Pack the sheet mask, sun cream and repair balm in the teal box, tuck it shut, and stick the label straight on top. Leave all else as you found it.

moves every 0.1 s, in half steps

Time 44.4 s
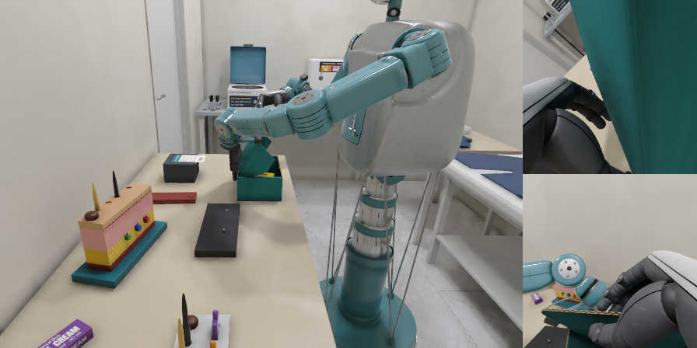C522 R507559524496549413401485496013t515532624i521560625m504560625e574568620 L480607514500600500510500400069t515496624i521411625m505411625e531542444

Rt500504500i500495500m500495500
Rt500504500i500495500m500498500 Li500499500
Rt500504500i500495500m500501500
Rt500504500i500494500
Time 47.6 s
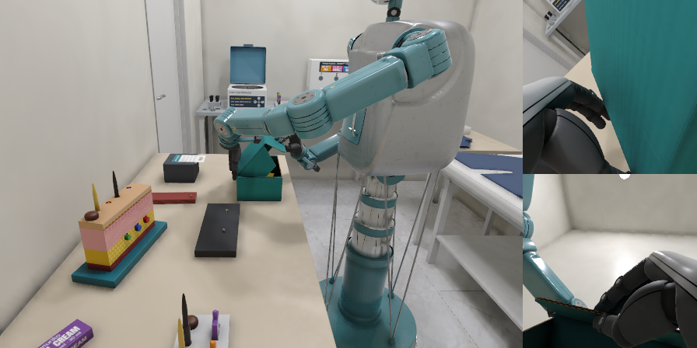C522 R518583524433497426504400501000t516541623i522553625m505559626e603581592 L480606514500600500510500401070t516496624i522410626m505411625e530541444

R492516500503504480500t500499500i503500500m501500500
R491516498501506477500t501499499i502501499m500500499 L501502502
R493514498501506477500t501499499i501501499m500500499 Lt500500501
R493516498503504474500t501499500i501502500m499499499 L500502500
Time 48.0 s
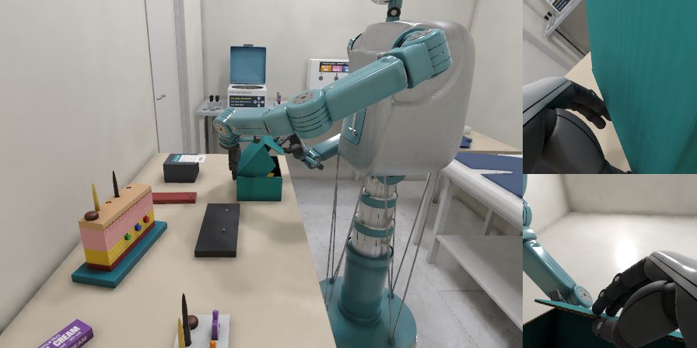C522 R517585524431506428491400500008t515537623i525554625m507566627e607581592 L479606515500600500510500400069t516496624i522412626m505411625e530542445

R496516499504504472500t501493500i500510500m499502498 Lt499500500i501501499
R498516499504506470500t501485501i498515501m498505498 Lt499501499i500499499
R500516500503506468500t501484500i498514500m497504497 L500502500t499495500i499502500m500502500
R502512501503506468500t500490500i498508500m497501497 Lt500488500i499506500m500503500
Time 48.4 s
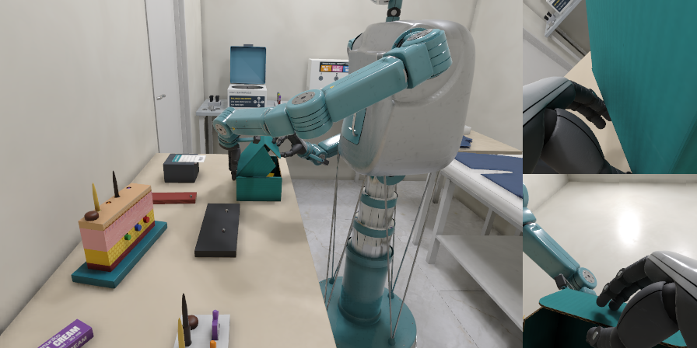C522 R517588524431519430475403499029t515527624i524566625m506575626e613579593 L479607514500600500510500400069t516496624i522412625m505411625e530542445

R502512501503508468500t500498500i498503500m497498498 L501502502t499500500i500499500m500499500
R500512500504508470500i498501500m497496498 Lt500504500i500497500
R498510501506508471500m498495499 Li500495500
R498508501506508471500i499500500m498495500
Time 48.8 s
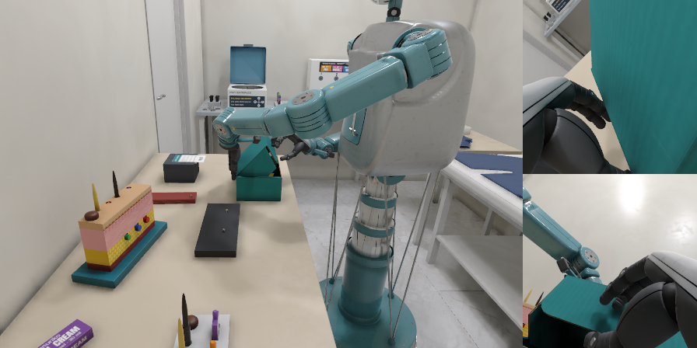C522 R518590524433535434455411498037t515521624i522571625m503576624e619577593 L479607515500600500509500400067t515494625i521412625m505411625e530542445

R498508499506510471500m499495501 Li501497500
R497508497507510473500
R499508496507510475500 L500500500
R498506499508510479500m500500501 L500498500i501499500
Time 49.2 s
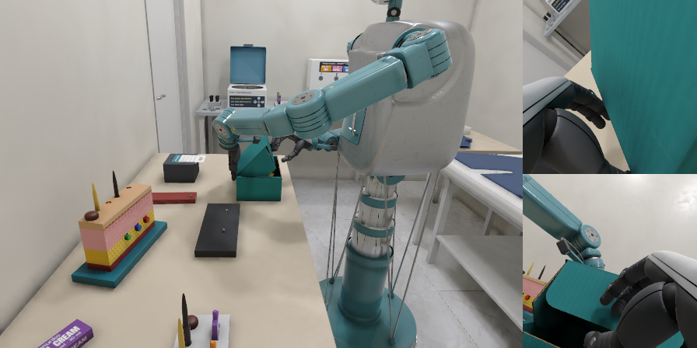C522 R518592524438552442437422497034t515522624i521571625m503570624e624576589 L479607515500600500509500400070t515495625i521410625m505411625e530542445

R498508499509508483500m500501501 L500492500
R498506499507506488500m500502502 L501484502
R501506498504504493500m501503502 L504476501i501500500
R502506499501502496500 L508472500
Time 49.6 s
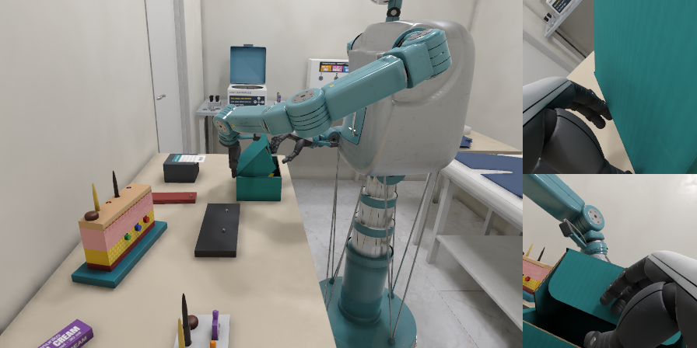C522 R518594524440561448430429497035t515522624i521571625m503571625e626575585 L480604515500600500509500400070t515495625i521409625m505411625e530540444

R504506499 L516470499
R504506499m501502500 L528472502i501501500
R506508498m500502500 L534476502
R508512500 L536480502i501501500
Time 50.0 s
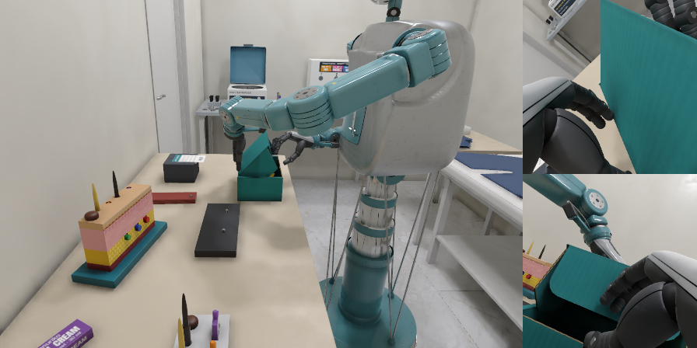C522 R520595524441561448429429497035t515522624i521571625m505572625e627575584 L484598515499600500510500400070t515495625i521410625m505411625e530538438

R508514500m500502500 L534484500
R508514500m500502501 L531490499e502490479
R510514499 L527492500i502501500
R511516501 L523496501
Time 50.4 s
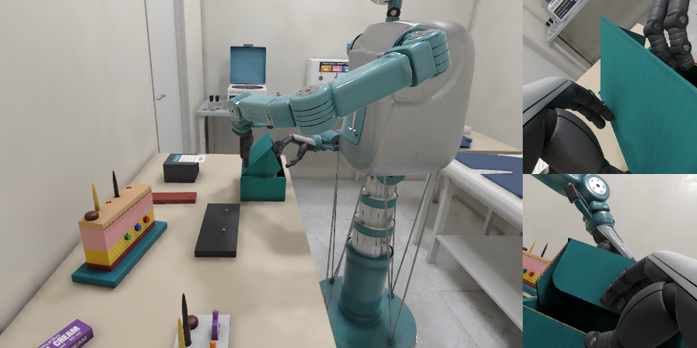C522 R521597524441561448429429497036t515522624i521571625m505573625e629574584 L489595515499600500510500400070t515495625i520410625m505411625e531536433

R508514500 L521500502t501500499
R506514500m499501500 L517506501i502501500
R508512500 L513508500
R511510501 L511510501i503501500
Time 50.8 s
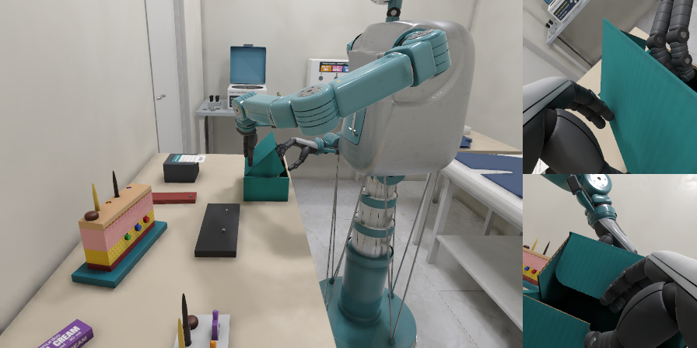C522 R524600524441561448429429497036t515522624i521571625m504574626e630573584 L493594515499600500510501400069t515495624i520411625m505411625e532536432

R513504502 L511510501
R516498506 L510512499
R515492510 L508514500t500500501
R515488514 L508516500i502501501
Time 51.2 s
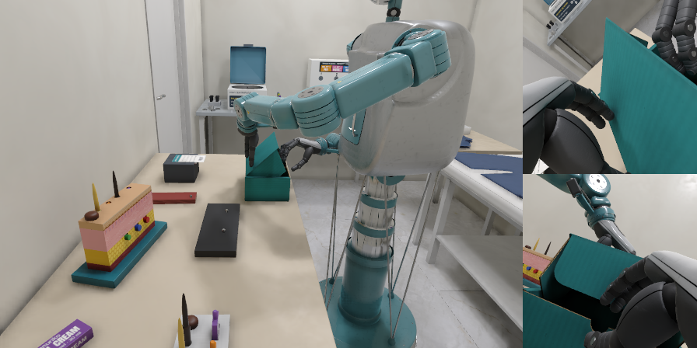C522 R527601525441561448429429497036t515522624i521571625m504573626e633571585 L493595515499600501510501401069t515495624i521410625m505411625e532537432

R514484519m499501500 L508520500
R513482521 L510522499
R510482520m500503500 L508522498
R508484519m500504500 L508522498i502503501
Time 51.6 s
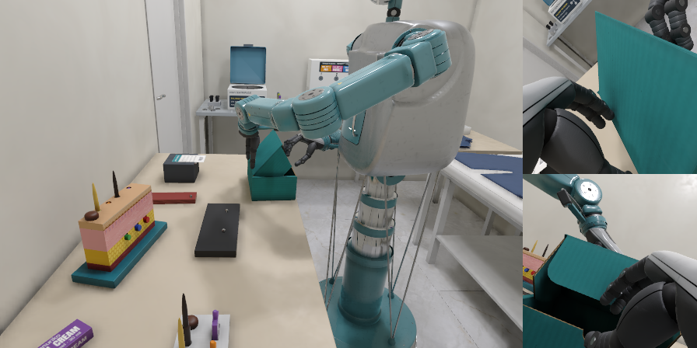C522 R530597528441561448429429497034t515522624i521571625m504571625e636569589 L494596516500600502510502401070t515496625i521410625m505411625e533538431

R503484518 L506522498
R501486518m500504501 L506520500i502503500
R501492516 L506520500
R500494515 L506518500
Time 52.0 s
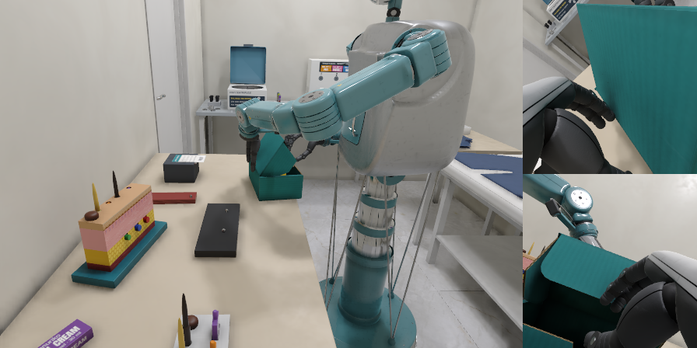C522 R531594533441561447429429497036t515522624i521571625m504573625e637567592 L495599516500600501510501400069t515495625i521412626m505411625e533539432

R499496511 L506516498i502500500
Rm500502501
hold
R498500501 Li501499500
hold
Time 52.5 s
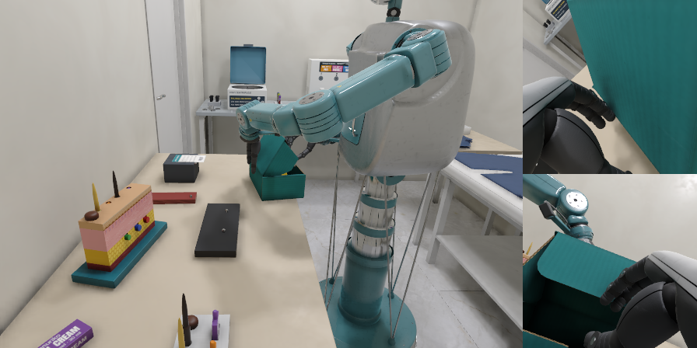C522 R531593534441561448429429497036t515522624i521571625m504574625e637567594 L495600515500600501510501400069t515496625i522412625m505411625e533540432

R501504498498498501500 L500500500i501498500
R507514494492492500500m499501501 L492490500
R509522489487486500500 L486476502i501498500
R509526489485486498500 L482468503i500499500
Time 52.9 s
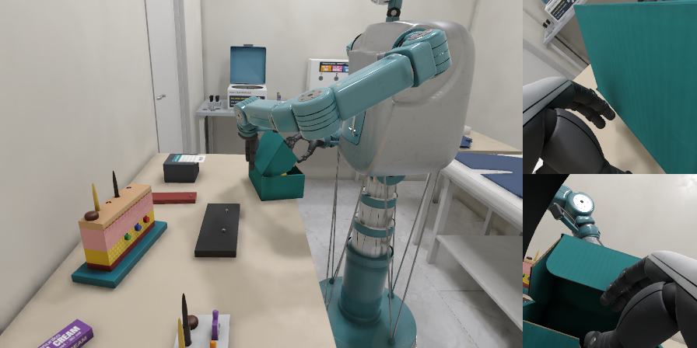C522 R532596532444558440430429497036t515522624i521571625m504575626e635567597 L494597515500600500509500400070t515496625i522410625m505411625e532538432

R507530488487486498500m500499500 L482466503i499500500
R506532486487486500500 L484462503
R502532485489488499500m501497499 L487460504
R498532486489490499500 L487460506500502500500
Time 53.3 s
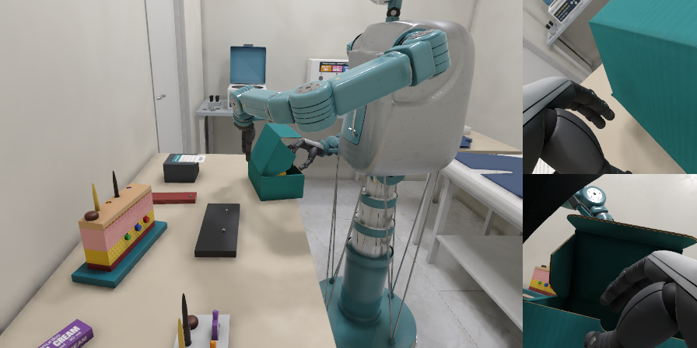C522 R533603529451552430429429497035t515522624i521571625m504573626e628570602 L490589516500600500509500400070t515496625i522410625m505411625e530535433

R492524488492492500500 L485458506
R484514488m500499500 L487458506500502500500e488474508
R476504490 L488458508e488472508
R470500490 L488460508
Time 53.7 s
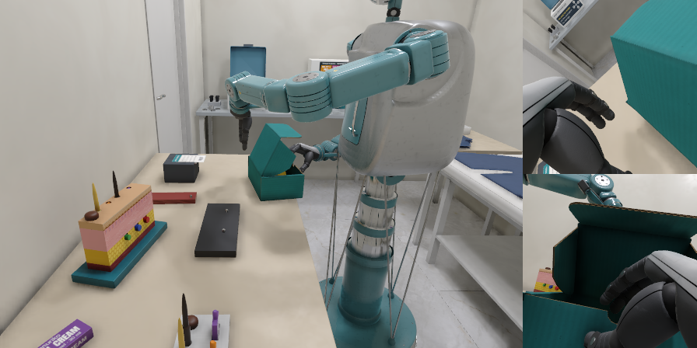C522 R530605526453550427430429497035t516521624i521571625m504572625e622573602 L488580518500600500508500400070t515496625i521410625m505411625e528530435

R466500489 L489468505
R463500488t499501500 L494482502500502500500
R461500489t499502500
R461500489
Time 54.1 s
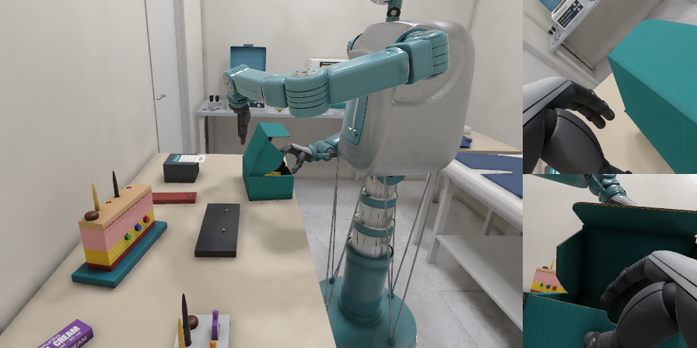C522 R522605524453550428430429497035t516521624i521571625m504572625e616576600 L487577518500600500507500400070t515496625i521410625m505411625e527528436

R461500489t498503500
R461500489
R468500491
hold
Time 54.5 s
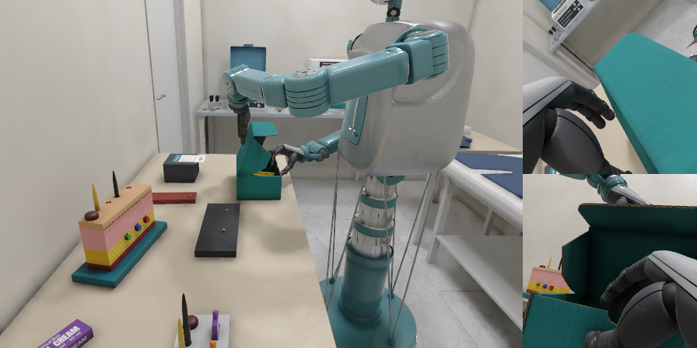C522 R515605522453550427430429497034t515522624i521571625m504572625e609579598 L487577518500600500507500400070t515496625i521410625m505411625e527528436

R496500499
hold
hold
R506478507496492499500 L498502501500498500500
R514456512491486498500t500501500 L498504501500494500500
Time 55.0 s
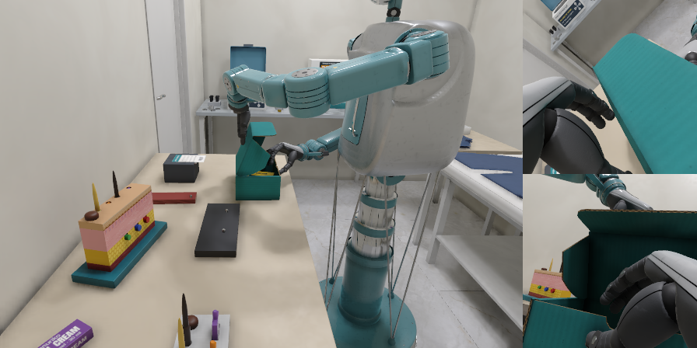C522 R516602523455549425430429496033t514523624i521571625m504572625e608579600 L486577518500600500508500400070t515496625i521410625m505411625e527528436

R519442513489484497500t501500500 L501506502500494500500
R520438513487484498500t501499500 L501504502500496500500
R520430511484482496500 L500504500500496500500
R520426511482482495500 L500504500500494500500
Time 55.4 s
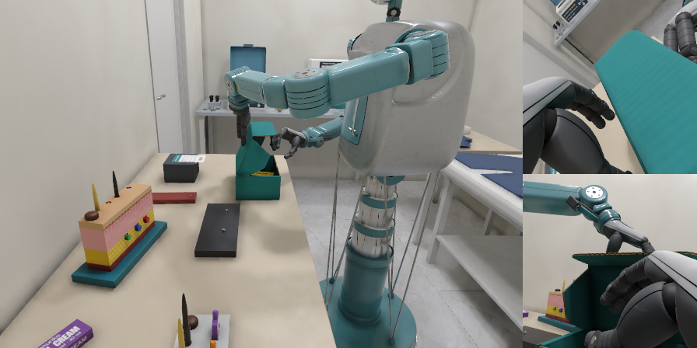C522 R521588525466542416428431494034t515523624i521571625m504572625e605574613 L486578518500600500512500401070t515496625i521410625m505411625e527528436

R520424511481482493500 L500504500500494500500
R517424508483484492500 L500504500500494500500
R504428501488488493500 L500504500
R489436493492492494500 L500504500500496500500
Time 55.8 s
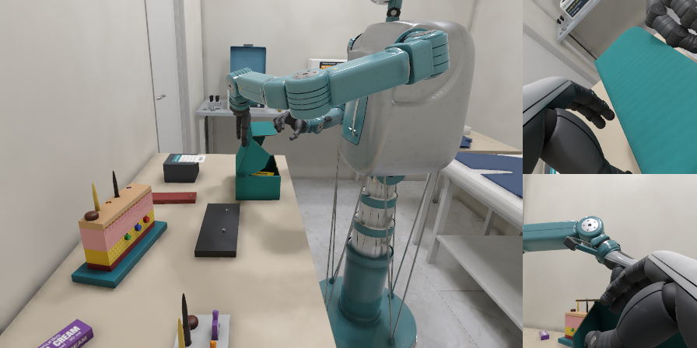C522 R523572525477534409425434494034t515522624i521571625m504572625e600568623 L487579519500600500515500401070t515496625i521410625m505411625e528528435

R475456485498498494500
R463478480503504497500 L500502500500498500500
R458500479506506500500 L502502501
R463514482507506502500 L504502501
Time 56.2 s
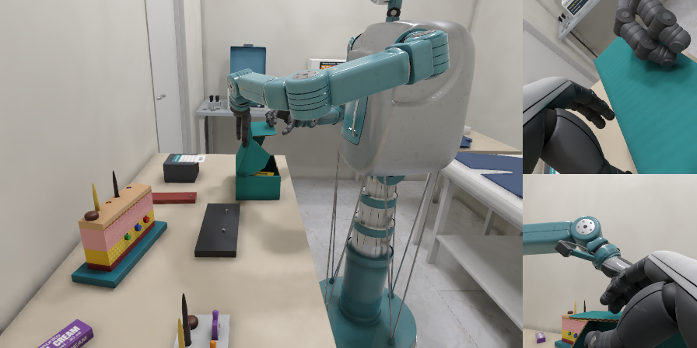C522 R517568522477536410424436494034t515522624i521571625m504572625e593571621 L487579519500600500517500401070t515496625i521410625m505411625e528529435

R482522489507508504500 L508502500
R502528493508508506500 L513504500
R514534498509508508500 L515506502
R516536499509508508500 L515506502
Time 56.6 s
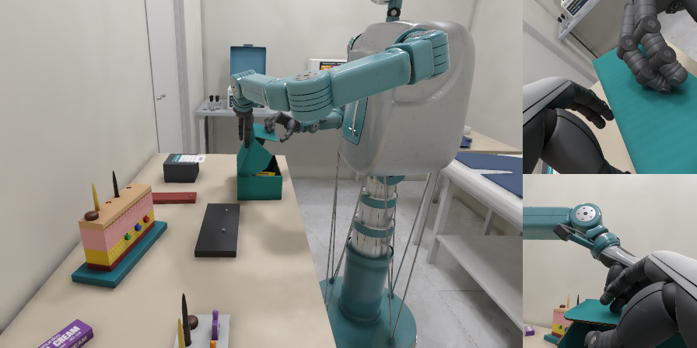C522 R516575520469540414427432494035t515522624i521571625m504573626e596574615 L489580519500600500517500401070t514496625i521411625m505411625e528529434

R516536499507508508500 L515508502
R516536499507508510500m500498499 L515510502t502500499
R514536498507508510500 L515510502
R512536498507508510500m499497499 L515512500
